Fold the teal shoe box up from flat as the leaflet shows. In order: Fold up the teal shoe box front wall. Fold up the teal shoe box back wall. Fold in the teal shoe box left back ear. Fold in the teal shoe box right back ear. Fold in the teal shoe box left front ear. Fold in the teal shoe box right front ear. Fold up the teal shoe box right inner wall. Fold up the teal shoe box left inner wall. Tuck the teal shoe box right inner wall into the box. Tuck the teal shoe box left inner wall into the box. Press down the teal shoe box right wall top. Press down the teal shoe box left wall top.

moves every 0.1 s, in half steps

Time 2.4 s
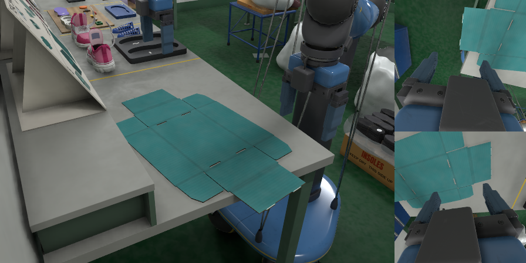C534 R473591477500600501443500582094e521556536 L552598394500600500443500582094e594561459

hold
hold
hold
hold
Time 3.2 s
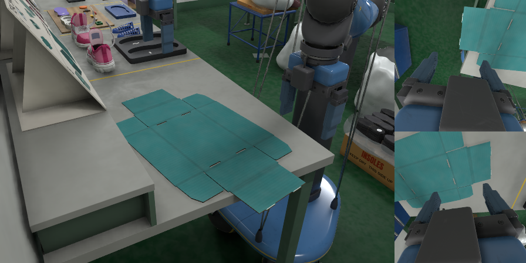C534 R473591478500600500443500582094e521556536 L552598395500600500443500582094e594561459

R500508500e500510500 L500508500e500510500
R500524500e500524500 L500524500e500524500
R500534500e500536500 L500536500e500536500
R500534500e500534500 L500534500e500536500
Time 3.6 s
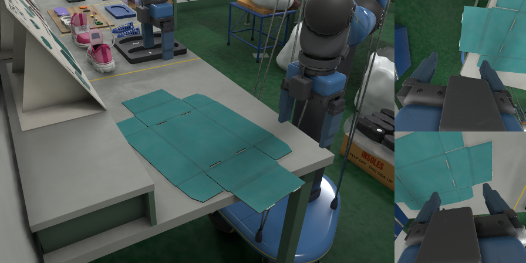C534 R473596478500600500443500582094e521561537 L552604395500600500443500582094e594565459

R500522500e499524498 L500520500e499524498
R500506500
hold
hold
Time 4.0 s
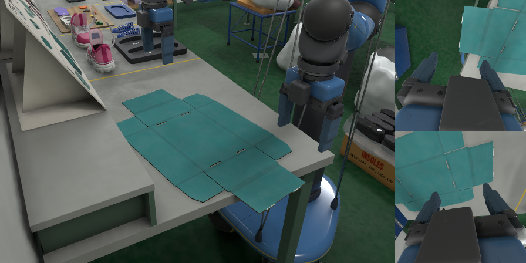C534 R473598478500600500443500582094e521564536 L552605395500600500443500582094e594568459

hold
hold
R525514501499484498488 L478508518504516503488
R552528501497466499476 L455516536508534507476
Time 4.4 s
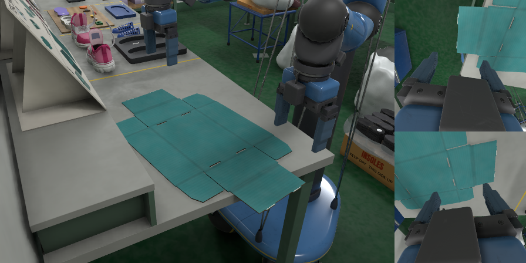C534 R477600478501600500437501577093e523564537 L549607397499600502451497587094e594568459

R571538503497454499500 L440520550510546511500
R580544503497446499471 L432522556509554513463
R583546501495444498500 L428526558508556516500
R583546501495444498488 L426526559508556516461
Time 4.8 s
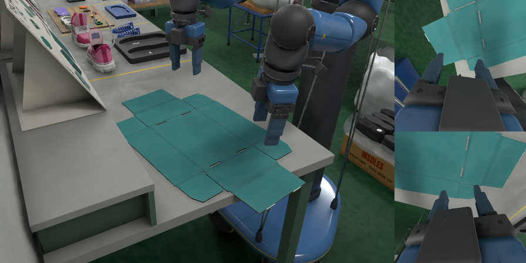C534 R495610478502600498411503546050e532568545 L534612409491599511490488599063e592568461

R586544502495442498500 L423528560507556519500
R586542502495442498488 L423530560508558521477
R590542502496440500500 L418532565507560523500
R595540502494436501488 L415534567504562527488
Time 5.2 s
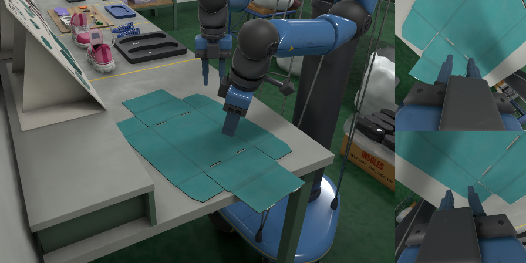C534 R514619478504600495400504501027e539570554 L516619423484596522536485592026e588568461

R596540504493436499500 L415536567503562528500
R591540504493440499488 L420538564501558529489
R579542501494446501500 L430540557500550527500
R564542500494456501492 L442542544500540522491
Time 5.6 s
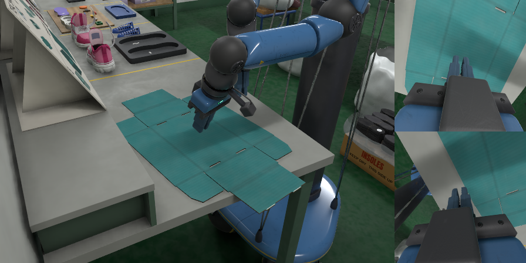C534 R533629479505600493409502458001e542570561 L500628437476592531572495570002e582567460

R542544499498472501500 L462544527501526515500
R522546500504486503500 L480546514500514509500
R507542496508494507500 L492548506
R498534496512498510500 L498544501499502503500
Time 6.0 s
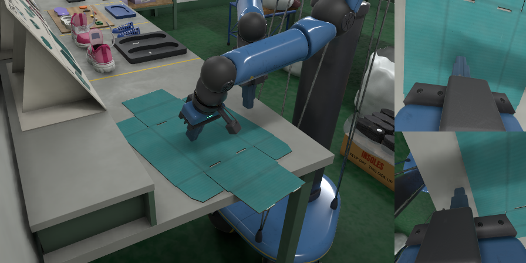C534 R537637479503600496414500449000e542570560 L496637440475591533578499562000e578565459

R496522497510500506500 L502536499
R497514499 L501528497
L500518500
hold
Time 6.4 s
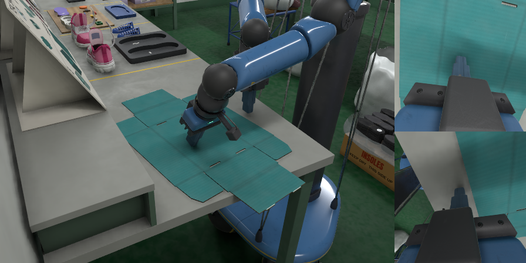C534 R537641479500600500414500449000e542570557 L496641440473591533579501562000e577565458

hold
hold
hold
hold
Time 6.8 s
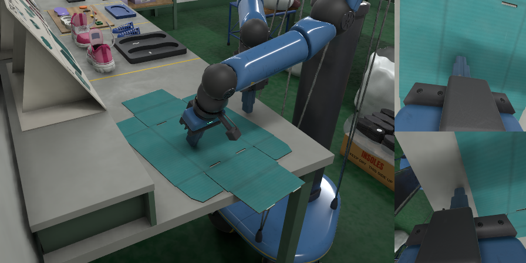C534 R537641478500600500414500449000e542570557 L496641440474591533579500562000e577565458

R496500496
hold
hold
hold
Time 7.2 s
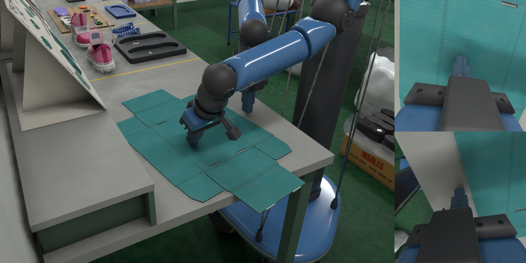C534 R537641478500600500414500449000e542570556 L496641440474591533579500562000e577565458

R492514497 L500518500
R486524494
R481516489
R480504486496500497500
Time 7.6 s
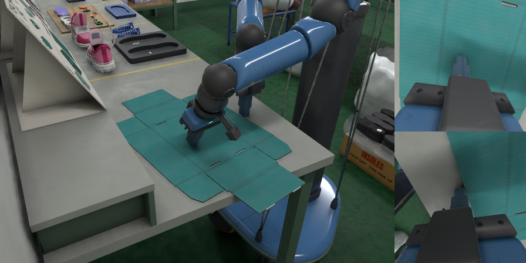C534 R534643477500600500414500449000e542570555 L496641440474591533579500562000e577565458

R485502487478500482500
R488496488456500466500
R488494488445496460500
R487492487443488466500
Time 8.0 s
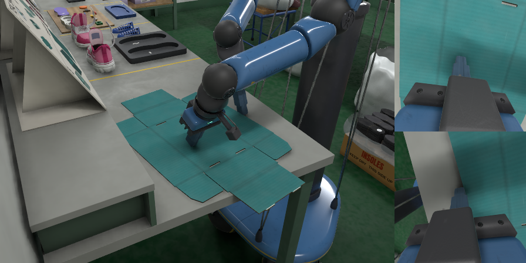C534 R534642477526592470416506445000e543570565 L496641439473591533579501562000e577565458

R486492489458476487500
R487492491472468507500
R486478489485476510500
R484462486
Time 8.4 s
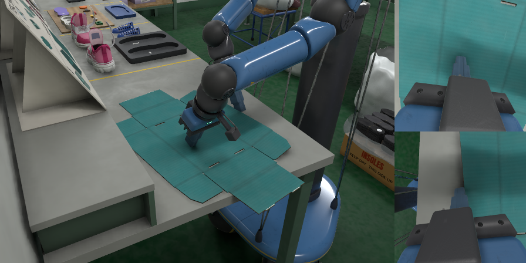C534 R532639476533586460428496431000e545570569 L495641439473591533578501562000e577565458

R480456481
R475456477
R471458472
R464462468
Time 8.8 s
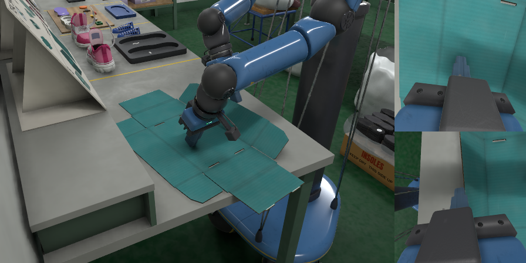C534 R527630473533586460428496431000e545570567 L495641439473591532578502562000e577565458

R457468463
R453478459
R449490456500502500500
R448500454502504499500
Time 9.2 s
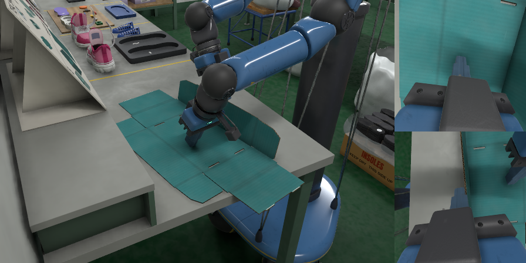C534 R518625465532586460427496432000e540570558 L495641439473591532578502562000e577565458

R449510456503508496500
R451518459504512496500
R455528464503510496500
R460536468502508499500
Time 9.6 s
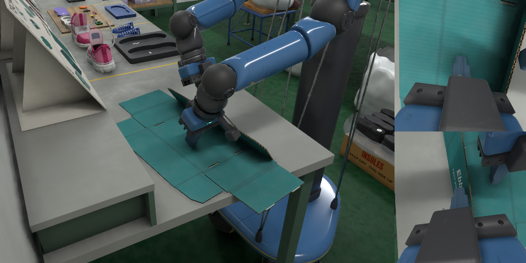C534 R509629457533585459423500437000e533568548 L495641439473591533579501562000e577565458

R472532480502504499500
R484522490
R490516494
R495510498
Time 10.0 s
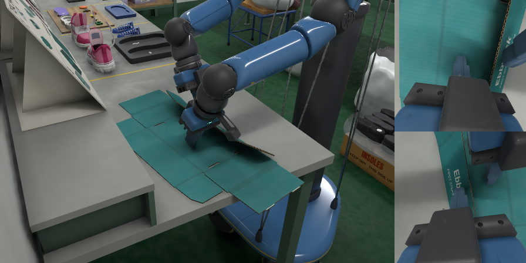C534 R507632455533585459422500437000e530567544 L495641439472590532578502562000e577565458

R512488510501500502500
R530468525502498504500
R548464539502498504500
R554464542504498504500
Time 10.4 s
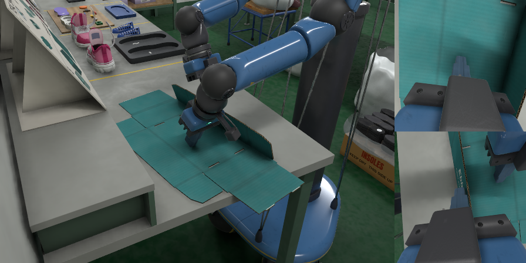C534 R514625462531587461422499437000e536569551 L495641439473591533579501562000e577565458

R539460530514500511500 L504516503
R520458514523504520525 L500510500500500496500
R514474511513504527500 L476482483494500492500
R515494517500502531540 L450454462484502486500
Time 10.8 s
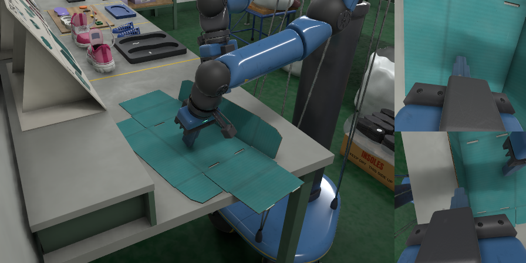C534 R519619466515594469422492438000e540570557 L492639436477593529579500562000e575564457

R515504522494502532540 L429456450470512479500
R513504522492502529540 L426478449458524474500
R508502516495500518531 L450490467468520480500
L480496487485508492500
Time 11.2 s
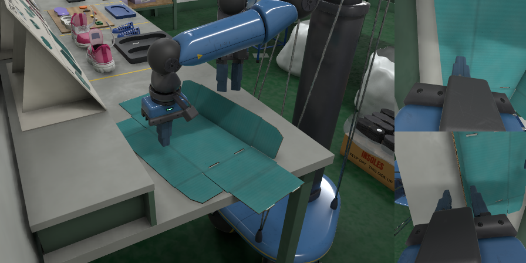C534 R521619469498594466424476440043e543570566 L479634428493599510586501551000e554553452

hold
R503500496500500500500
hold
hold
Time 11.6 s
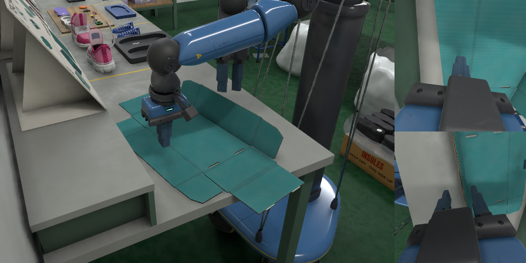C534 R522619469498594465424476439046e543570567 L479634427494599508586501551000e553552452

hold
R499502503
hold
R496510497500500500490
